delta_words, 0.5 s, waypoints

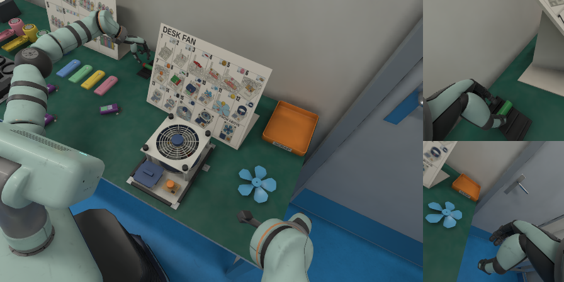R 194 557 121, 0 100 0, 84 0 55, 40, tips 13 13 105, 18 65 106, 3 66 105. L -259 671 845, 19 96 -22, -77 0 -64, 15, tips 12 -20 105, 13 -58 105, 5 -37 62. Base. Camera 738, 4 84 55, 100 -4 0

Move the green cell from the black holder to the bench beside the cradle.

R right 0 open 1t500500500i500500500m500500500 L right 10 down 23 away 18 tipnear 1 ccw 15 tipright 1 open 1t500500500i500500500m500500500 B500500500
